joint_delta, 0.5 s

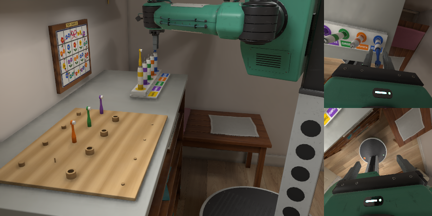R joints 117 45 -75 138 -52 97 -82, 302 -159 336, 0 0 -100, 0 -100 0, 110. L joints 90 -5 -85 55 87 -94 82, 675 -112 160, 0 0 -100, 38 -92 0, 31. Torso joints 648. Base. Camera -154 1152 426, 49 -79 -38, -85 -53 2

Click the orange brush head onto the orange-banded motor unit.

R500499500500500500501500 L500599505714516487616500 B500500500
